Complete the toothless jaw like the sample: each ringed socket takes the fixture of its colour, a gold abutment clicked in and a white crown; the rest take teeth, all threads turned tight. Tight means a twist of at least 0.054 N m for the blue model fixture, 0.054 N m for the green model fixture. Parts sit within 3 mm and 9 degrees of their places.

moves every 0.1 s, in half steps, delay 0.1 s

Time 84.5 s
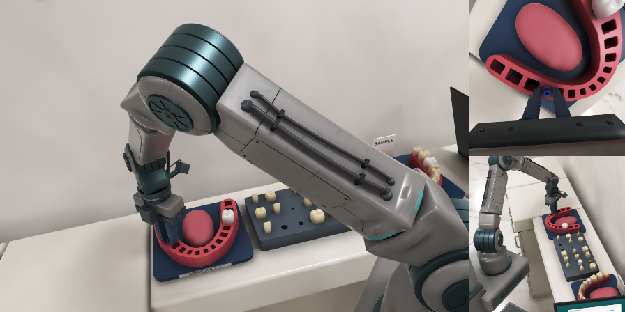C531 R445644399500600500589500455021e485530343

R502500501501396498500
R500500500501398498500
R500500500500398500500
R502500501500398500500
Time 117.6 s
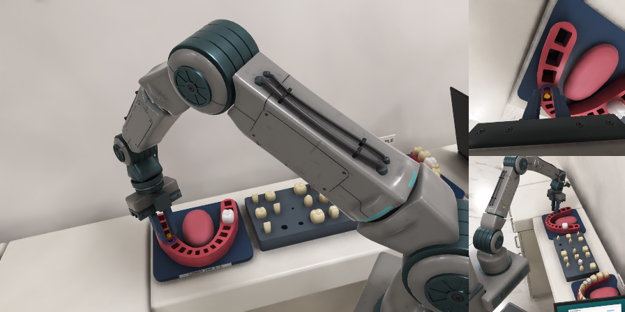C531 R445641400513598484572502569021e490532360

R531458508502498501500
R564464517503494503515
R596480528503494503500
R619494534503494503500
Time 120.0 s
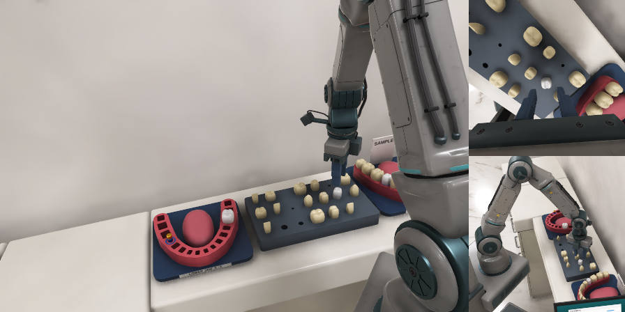C531 R552634429500600500551500586036e547507373

R496544501
R498546499
R500540500
R500530500
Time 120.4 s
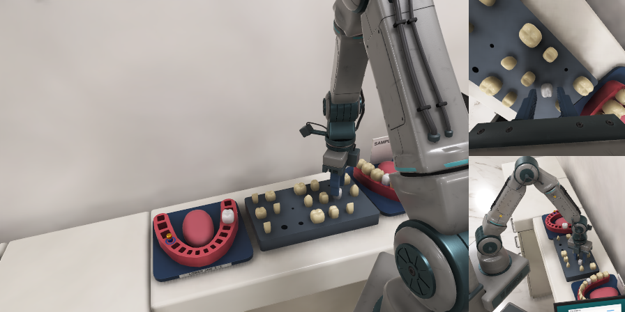C531 R551643429500600500551500586036e546511378

R500520500
R500510500
R500504500
hold
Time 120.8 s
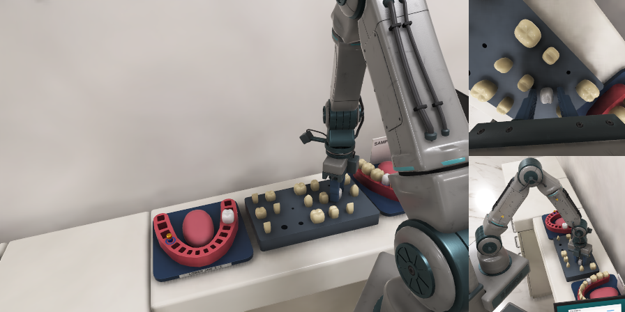C531 R551647429500600500551500586036e546513382

hold
R500500500500500500465
hold
hold
hold
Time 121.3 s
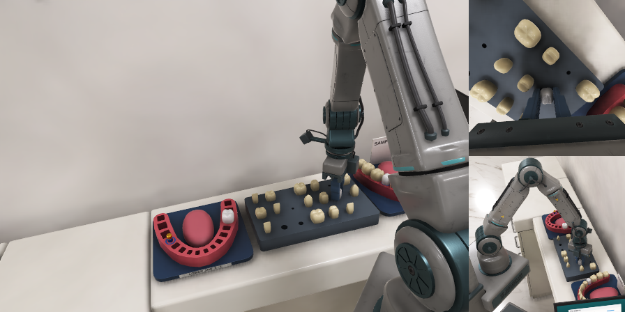C531 R551647429500600500551500586021e546514382

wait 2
R500490500
R500480500
R501470498
R497464497
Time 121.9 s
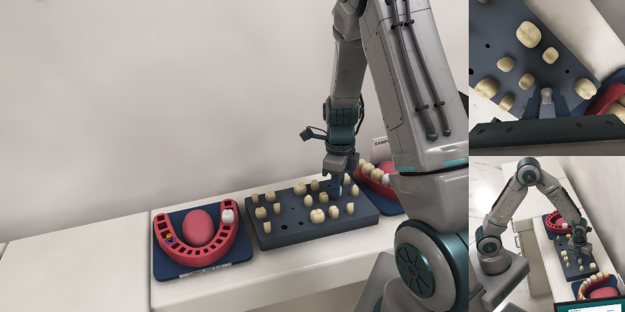C531 R551644429500600500551500586021e546512380

R481454495498502499500e483478464
R457452489498506499500
R419466478500510500500
R388486468500510500500
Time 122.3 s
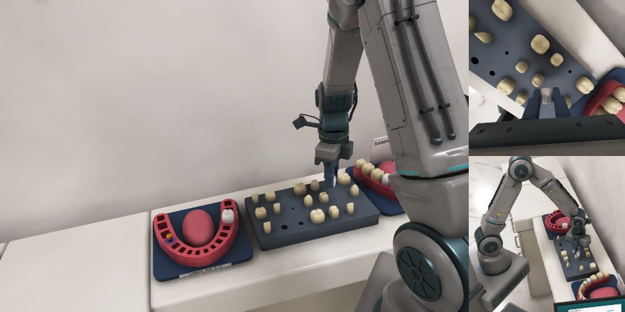C531 R544634427500600500554500584021e543508373

R375498465500512500500
R373500464500512500500
R373500464500514500500
R371500464499514502500
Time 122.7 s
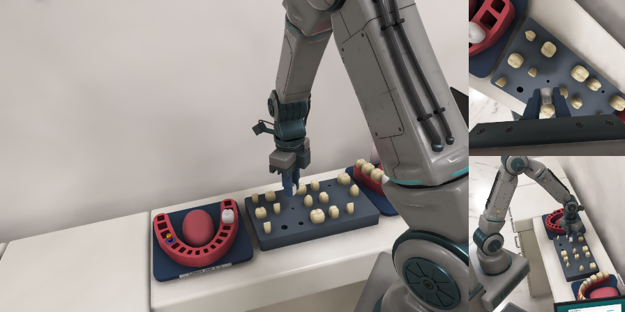C531 R517634420501600500561500579021e531507366

R371500464499514502500
R373500464500514500500
R373500464500514500500
R373500464499514502500
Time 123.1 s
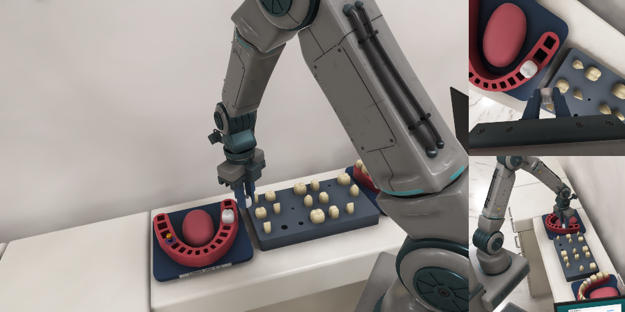C531 R489634412501600500569499572021e518509360

R373500464499514502500
R373500464499514502500
R381502466500512500500
R394506470500510500500
